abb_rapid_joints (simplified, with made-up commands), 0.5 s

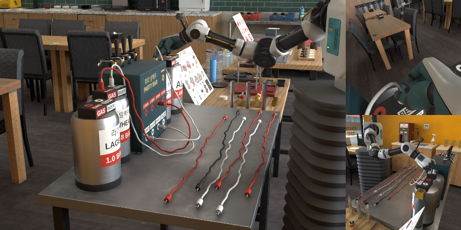R joints 33 50 72 36 -51 67, 598 -621 301, 67 29 -68, 43 -90 3, 0, tips 18 38 124, 16 55 125, 6 45 63, -10 43 56, -22 42 51. Torso joints 360. Base. Camera 687 1329 630, -8 -95 -30, -100 8 0
MoveAbsJ [33.1,49.9,71.8,36.1,-51.1,67.4], v10, fine, tool0;
g_MoveTo 0.0;
Set_thumb [18.5,37.9,124.4];
Set_index [16.2,55.2,125.3];
Set_middle [6.5,45.0,62.8];
Set_ring [-10.0,42.7,55.9];
Set_little [-21.9,41.9,51.0];
Set_torso [360.1];
Set_base [0.0,0.0,0.0];

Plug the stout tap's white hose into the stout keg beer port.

MoveAbsJ [33.5,49.5,71.3,36.1,-52.6,67.0], v30, fine, tool0;
g_MoveTo 0.5;
Set_thumb [17.2,55.5,118.1];
Set_index [18.8,39.7,119.2];
Set_middle [6.4,44.4,63.1];
Set_ring [-10.0,42.9,55.6];
Set_little [-21.3,41.2,51.2];
Set_base [-0.1,0.1,0.0];
